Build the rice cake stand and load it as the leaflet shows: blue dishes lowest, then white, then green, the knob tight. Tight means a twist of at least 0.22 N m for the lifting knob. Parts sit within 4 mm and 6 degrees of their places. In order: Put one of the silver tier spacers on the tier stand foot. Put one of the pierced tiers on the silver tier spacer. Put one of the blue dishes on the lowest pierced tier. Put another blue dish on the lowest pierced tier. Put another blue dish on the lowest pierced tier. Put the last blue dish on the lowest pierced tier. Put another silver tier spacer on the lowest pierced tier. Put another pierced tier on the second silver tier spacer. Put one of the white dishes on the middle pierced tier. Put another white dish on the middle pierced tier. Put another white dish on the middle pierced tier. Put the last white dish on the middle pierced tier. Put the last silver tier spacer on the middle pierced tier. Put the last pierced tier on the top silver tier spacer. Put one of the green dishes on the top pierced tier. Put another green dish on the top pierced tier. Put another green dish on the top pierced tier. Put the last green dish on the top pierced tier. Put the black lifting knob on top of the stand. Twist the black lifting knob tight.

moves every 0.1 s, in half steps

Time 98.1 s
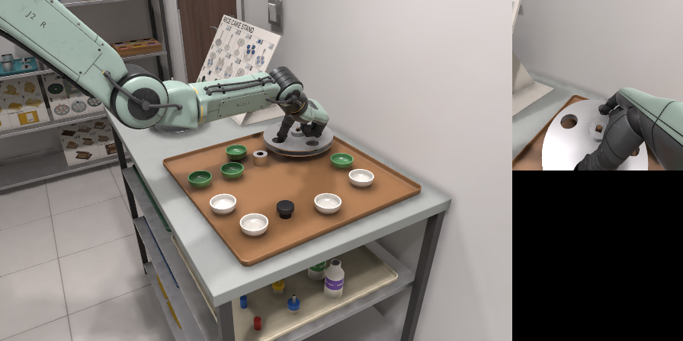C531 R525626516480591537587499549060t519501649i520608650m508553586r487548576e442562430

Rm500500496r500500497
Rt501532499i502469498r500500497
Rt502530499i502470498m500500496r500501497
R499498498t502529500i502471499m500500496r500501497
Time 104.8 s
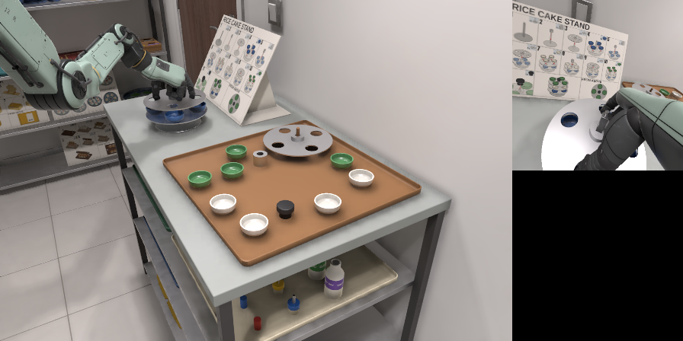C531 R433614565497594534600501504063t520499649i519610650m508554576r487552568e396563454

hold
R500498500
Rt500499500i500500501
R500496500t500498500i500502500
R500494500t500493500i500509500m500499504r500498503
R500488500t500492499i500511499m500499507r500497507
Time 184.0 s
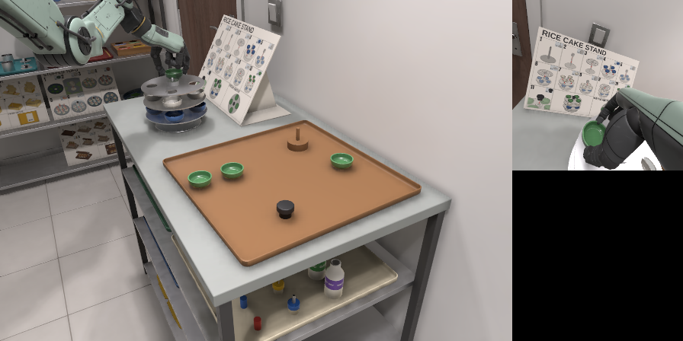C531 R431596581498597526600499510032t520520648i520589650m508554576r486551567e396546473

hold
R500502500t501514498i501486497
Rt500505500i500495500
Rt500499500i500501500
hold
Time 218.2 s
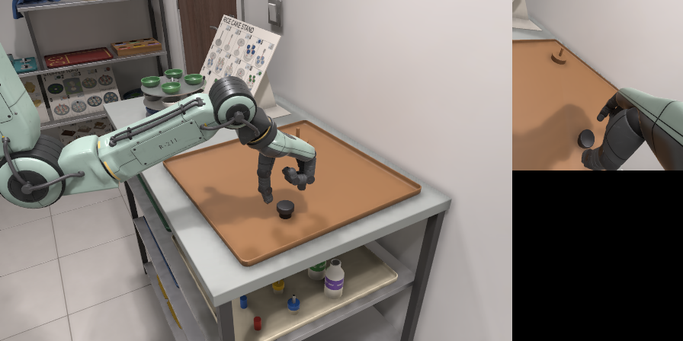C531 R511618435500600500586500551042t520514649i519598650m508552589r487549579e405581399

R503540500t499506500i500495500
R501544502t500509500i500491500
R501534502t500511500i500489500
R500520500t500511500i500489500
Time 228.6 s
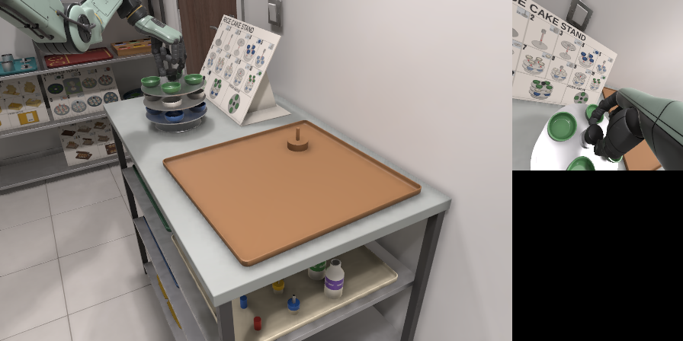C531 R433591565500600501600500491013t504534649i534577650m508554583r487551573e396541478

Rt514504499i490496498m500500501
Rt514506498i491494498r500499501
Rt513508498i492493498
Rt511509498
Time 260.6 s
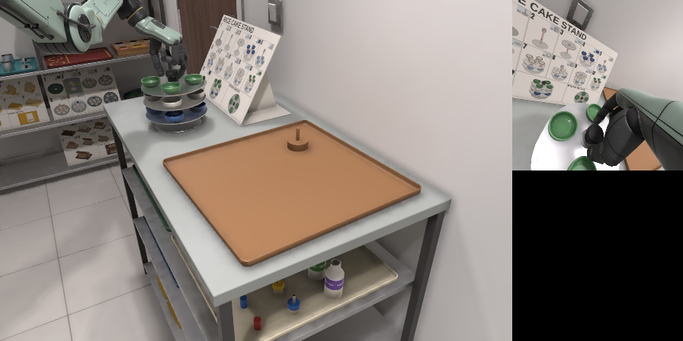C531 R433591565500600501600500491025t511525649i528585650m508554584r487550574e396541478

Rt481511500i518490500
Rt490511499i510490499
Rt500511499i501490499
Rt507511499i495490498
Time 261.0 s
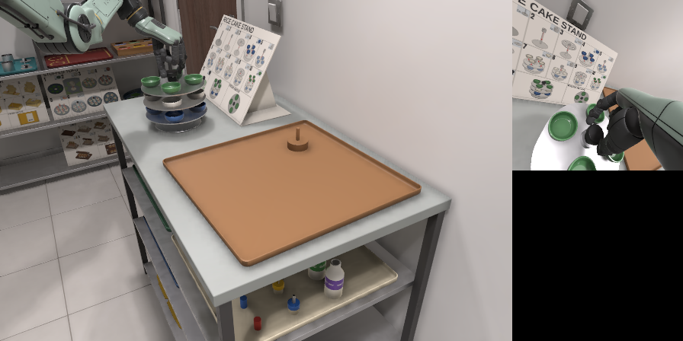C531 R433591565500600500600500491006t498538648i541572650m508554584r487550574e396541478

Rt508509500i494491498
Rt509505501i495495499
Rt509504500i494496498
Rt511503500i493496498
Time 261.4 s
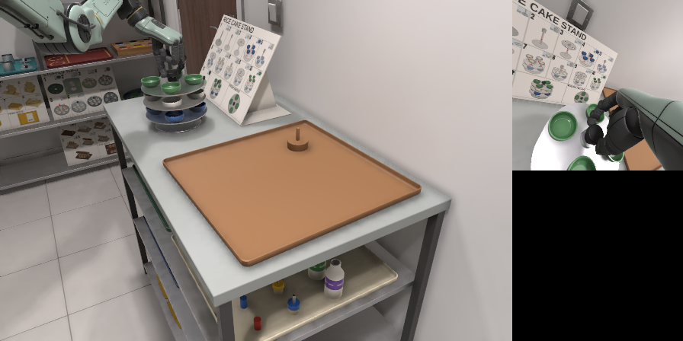C531 R433591565500600501600500491008t501537649i537574650m508554584r487550574e396541478

Rt512503499i492497498
Rt514504499i491496498
Rt515505499i491496498
Rt514507498i491494498
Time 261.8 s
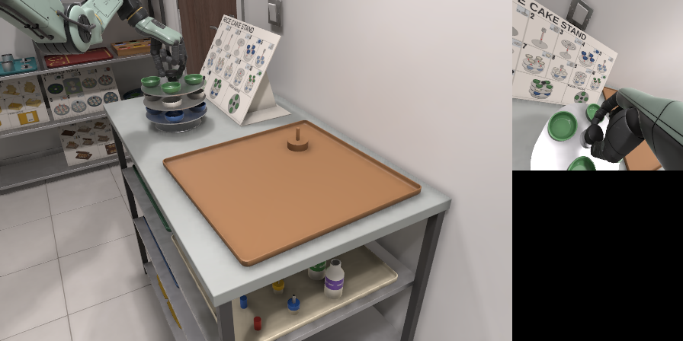C531 R433591565500600501600500491018t510530649i528580650m508554584r487550574e396541478

Rt513508498i493493498
Ri495492498
Rt505499500i497502500
Rt503496500i499505500
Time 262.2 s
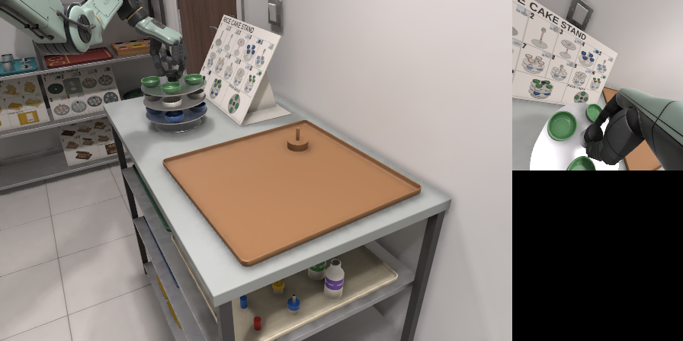C531 R433591565500600501600500491022t518527649i520582650m508554584r487550574e396541478

Rt499497500i502505500
Rt491499500i509501500
Rt482505500i516496500
Rt480510500i519491500
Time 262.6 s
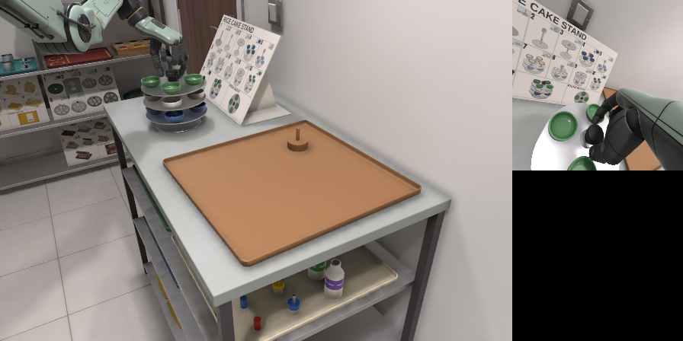C531 R433591565500600501600500491022t506527649i533583650m508554584r487550574e396541478

Rt486511499i513490499
Rt496511499i504490499
Rt505511499i497490498
Rt508510500i494490498
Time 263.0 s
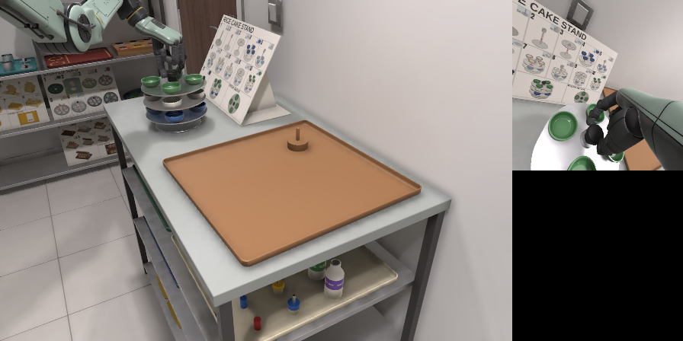C531 R433591565500600500600500491005t498538648i540572649m508554584r487550574e396541478

Rt509506501i495494499
Rt509504500i495495499
Rt510503500i494496499
Rt511503499i492497498
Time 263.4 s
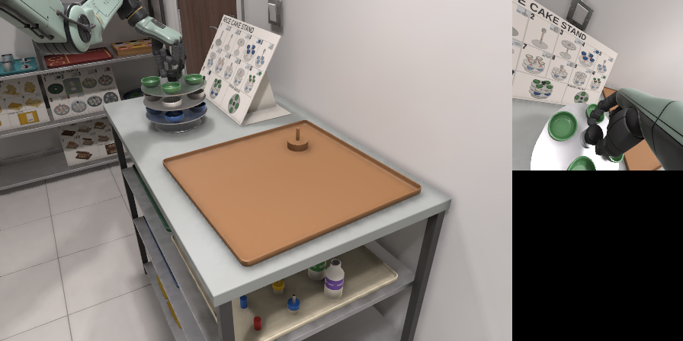C531 R433591565500600501600500491009t501535649i537574650m508554584r487550574e396541478

Rt513503499i491497498
Rt514505499i490497498
Rt515506499i491495498
Rt514508498i492494498
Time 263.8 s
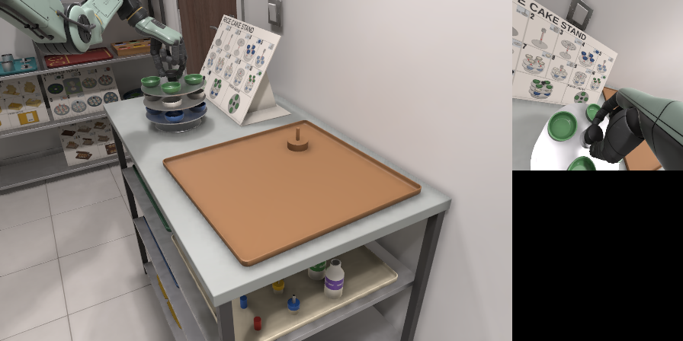C531 R433591565500600501600500491019t512529649i525580650m508554584r487550574e396541478

Rt511509498i494492498
Rt505500499i496501499
Rt502497500i498504500
Rt501496500i501505500
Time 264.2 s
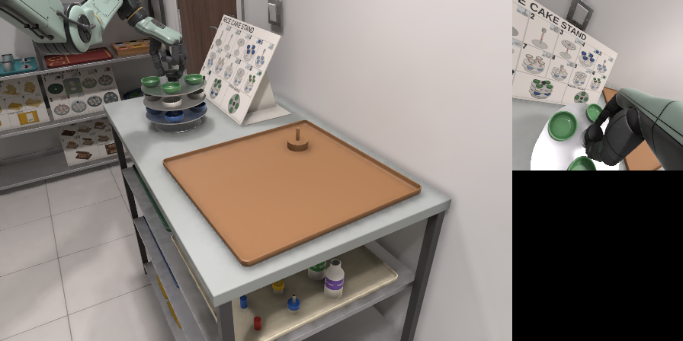C531 R433591565500600501600500491023t518527649i520583650m508554584r487550574e396541478

R500500500t495498500i506503500
Rt486502500i514498500
Rt480508500i518492500
Rt482511500i516490500
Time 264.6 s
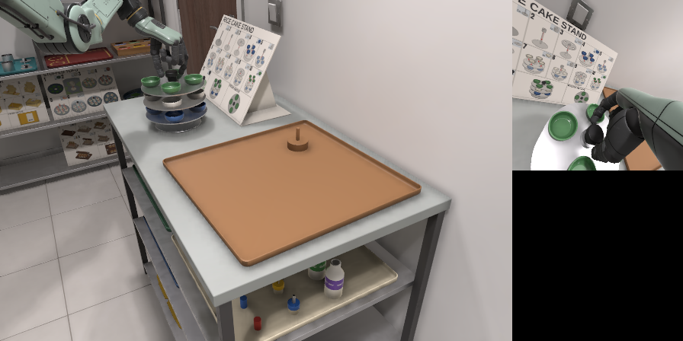C531 R433591565500600501600500491019t502529649i537581650m508554584r487550574e396541478

Rt492511499i508490499
Rt502511499i499490499
Rt508511499i494490498
Rt509506501
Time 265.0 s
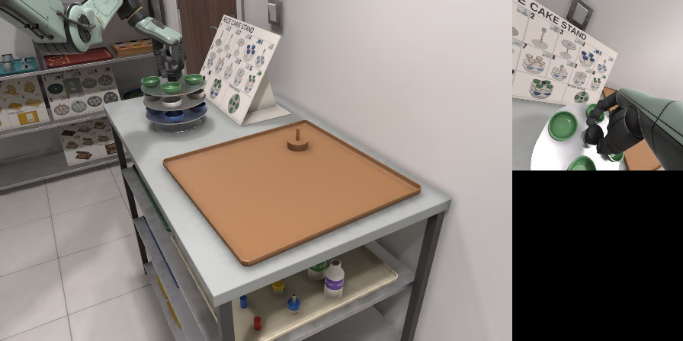C531 R433591565500600501600500491004t499539648i540572650m508554584r487550574e396541478

Rt508504500i495494498
Rt509503500i494495498
Rt511503499i493496498
Rt512503499i491497498
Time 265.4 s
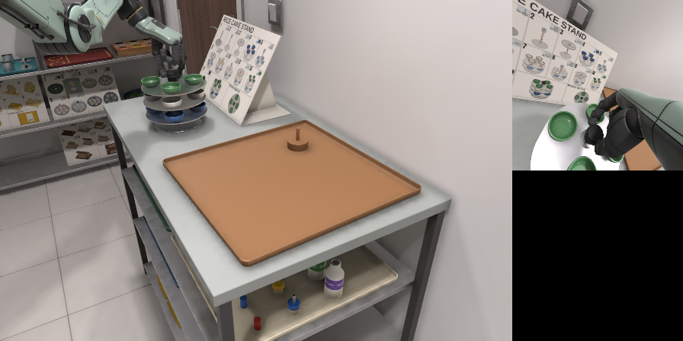C531 R433592565500600501600500491011t503535648i535575650m508554584r487550574e396541478

Rt514504499i491496498
Rt514505499i490495498
Rt514507498i492494497
Rt512508498i493493498
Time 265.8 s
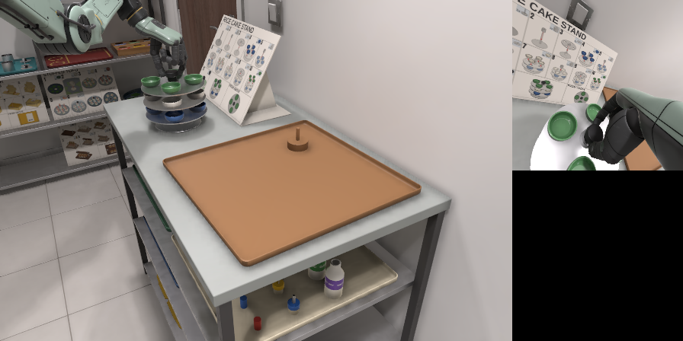C531 R433592565500600500600500491019t514529649i524581650m508554584r487550574e396541478

Rt507500500i496501500
Rt504498500i498503500
Rt502496500i499504500
Rt498497500i503503500
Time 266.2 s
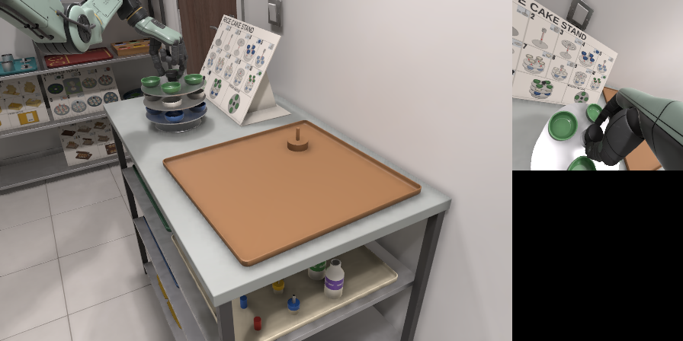C531 R433591565500600501600500491024t519526649i520584650m508554584r487550574e396541478

Rt489500500i510500500
Rt482506500i518494500
Rt480510500i518490500
Rt488511499i512490499
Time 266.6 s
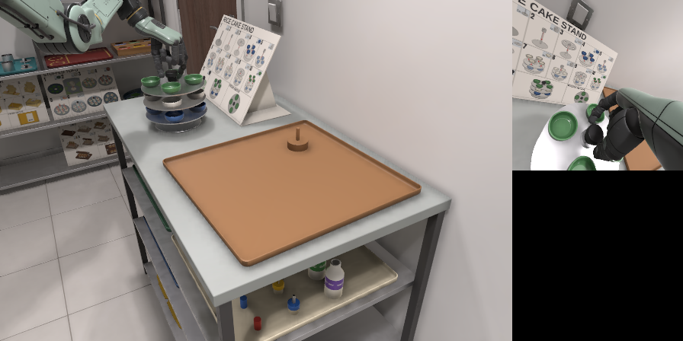C531 R433591565500600501600500491016t499531649i540578651m508554584r487550574e396541478

Rt498511500i502491499
Rt506511499i496490498
Rt508509499i494490498
Rt509506500i495494499
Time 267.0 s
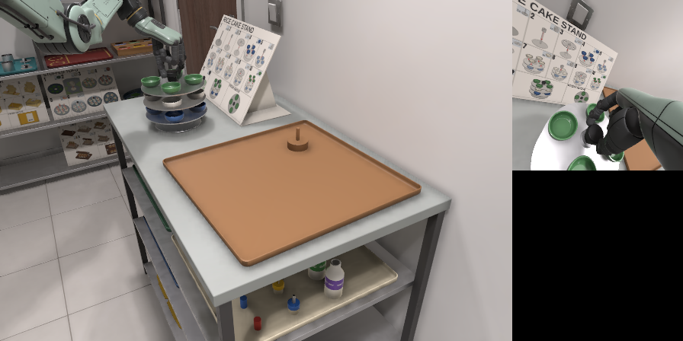C531 R433592565500600501600500491005t499538648i540571650m508554584r487550574e396541478

Rt509504500i494495498
Rt510504500i493496498
Rt512504499i492497498
Rt513504499i491497498
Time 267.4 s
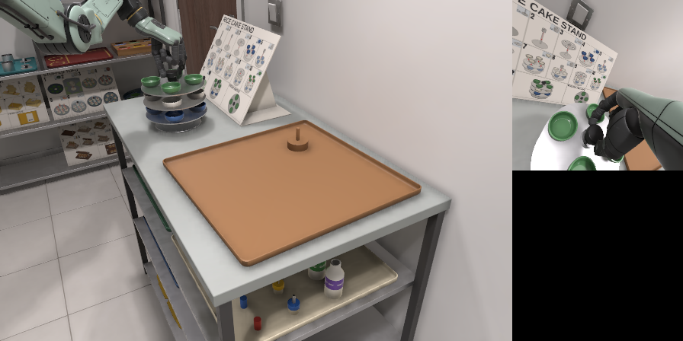C531 R433592565500600501600500491013t504533649i534576650m508554584r487550574e396541478

R500500500t514505499i490496498
Rt514506498i491495498
Rt513508498i492493498
Rt511509498
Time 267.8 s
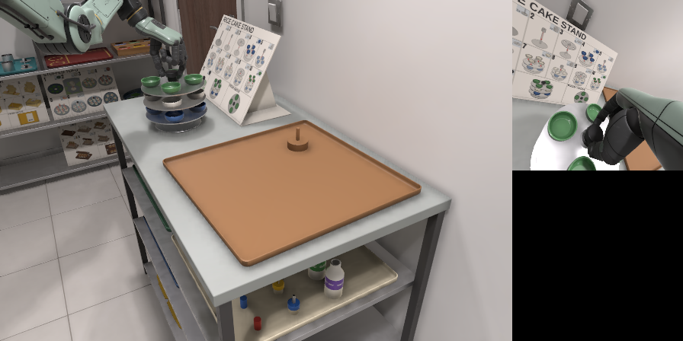C531 R433592565500600501600500491020t516528649i522580650m508554584r487550574e396541478

Rt505499500i497502500
Rt502497500i499505500
Rt500496500i501505500
Rt493498500i507502500
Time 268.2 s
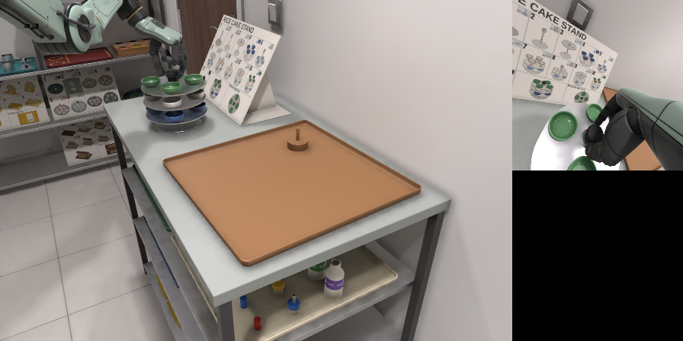C531 R433592565500600501600500491025t518525649i521585650m508554584r487550574e396541478

Rt485503500i515497500
Rt480509500i519491500
Rt484512499i515489499
Rt493511499i506490499
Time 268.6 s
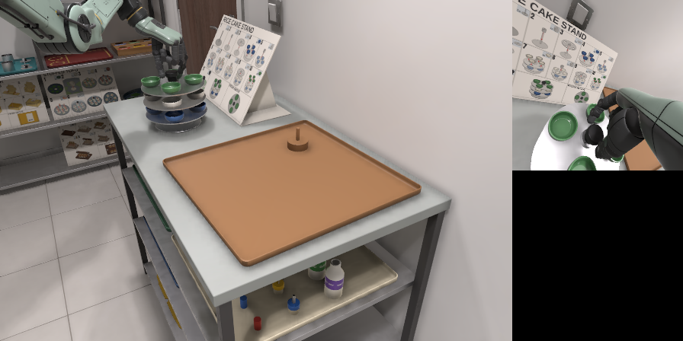C531 R433591565500600501600500491012t497534649i542576650m508554584r487550574e396541478

Rt503511500i498491499
Rt508510500i494490499
Rt509506501i495493499
Rt509505500i495495498
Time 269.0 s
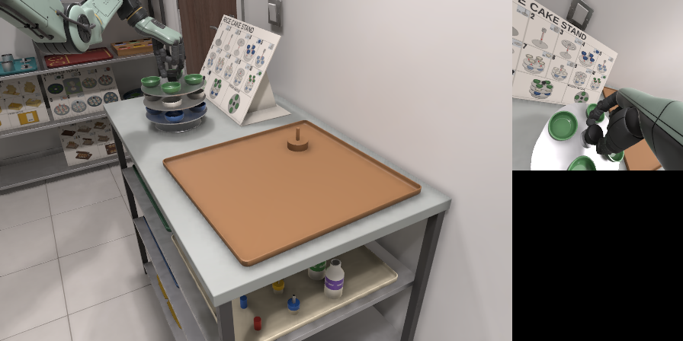C531 R433591565500600501600500491006t499538649i540572650m508554584r487550574e396541478

Rt510504500i494496498
Rt511503499i492497498
Rt513503499i491497498
Rt514504499i490497498
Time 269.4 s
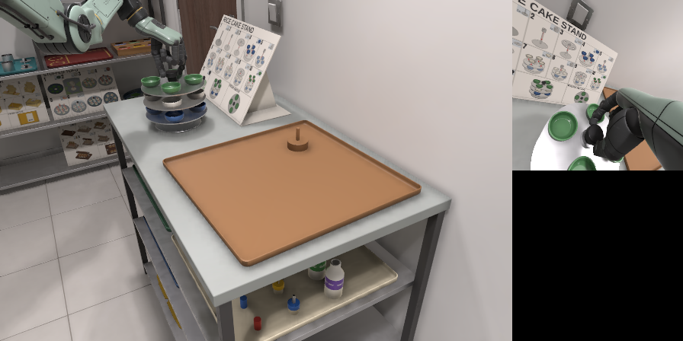C531 R433592565500600501600500491014t505532649i532577650m508554584r487550574e396541478

Rt515506498i491495497
Rt514508498i492494498
Rt512509498i494493498
Rt506500500i495501500
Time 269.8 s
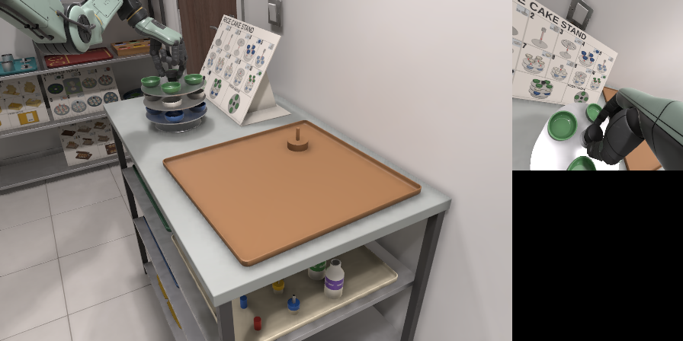C531 R433592565500600500600500491020t517528649i521581650m508554584r487550574e396541478

Rt503497500i498503500
Rt501496500i499504500
Rt496498500i504503500
Rt487501500i512499500
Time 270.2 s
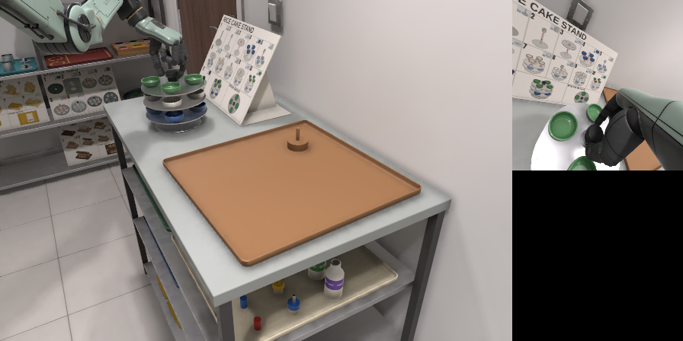C531 R433592565500600501600500491026t517525649i522585650m508554584r487550574e396541478

Rt481507500i519494500
Rt481511499i518490499
Rt490511499i510490499
Rt500511499i501490499
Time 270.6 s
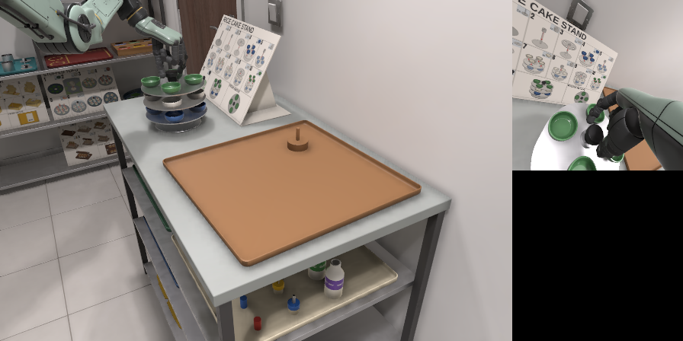C531 R433592565500600501600500491010t496536648i542575650m508554584r487550574e396541478

Rt507510500i495490499
Rt508509500i494491499
Rt509505501i495495499
R500502500t509504500i494496498
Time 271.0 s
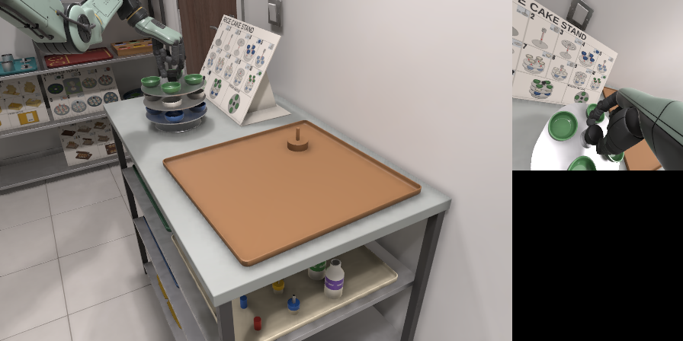C531 R433591565500600501600500491006t499538649i539572650m508554584r487550574e396541478

Rt511503500i493497498
Rt513503499i492497498
Rt514503499i491496498
Rt515505499i491496498
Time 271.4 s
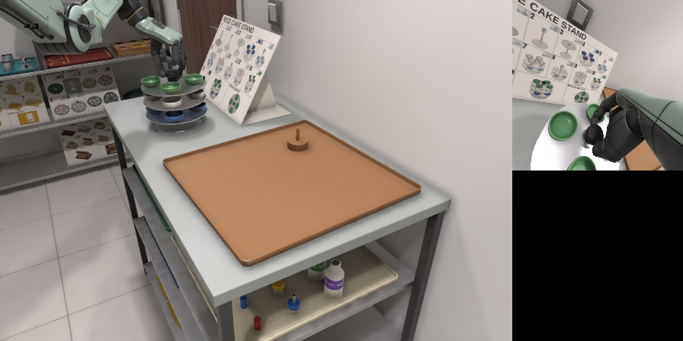C531 R433592565500600501600500491016t507531649i531578650m508554584r487550574e396541478

Rt515507498i491494497
Rt513508498i492493498
hold
Rt505498500i497502500
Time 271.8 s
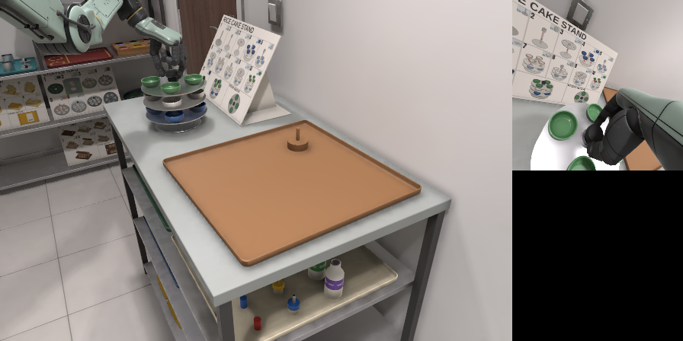C531 R433592565500600501600500491020t517529649i521581650m508554584r487550574e396541478

Rt503496500i499505500
Rt500496500i502504500
Rt492499500i509501500
Rt483504500i516496500
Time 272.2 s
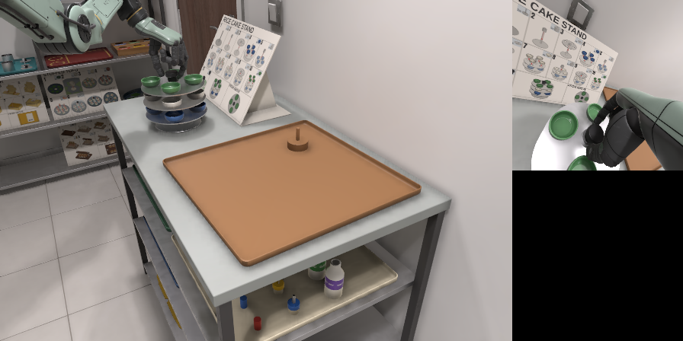C531 R433592565500600501600500491025t514525649i526585650m508554584r487550574e396541478

Rt480510500i518491500
Rt486511500i513490500
Rt496511499i504490499
Rt505511499i497490498
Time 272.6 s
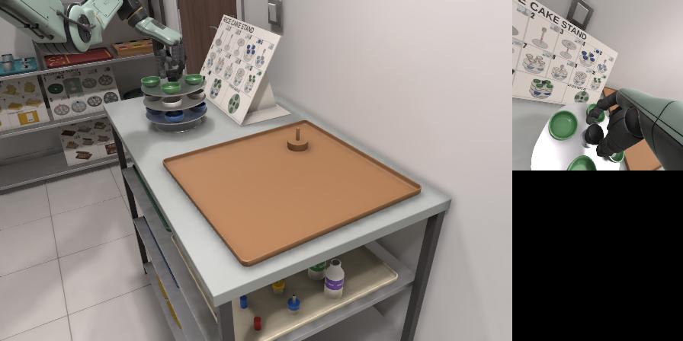C531 R433592565500600501600500491007t498537649i541573650m508554584r487550574e396541478

Rt508510500i494490498
Rt509506501i495494499
Rt509505500i495495498
Rt510504500i494496498
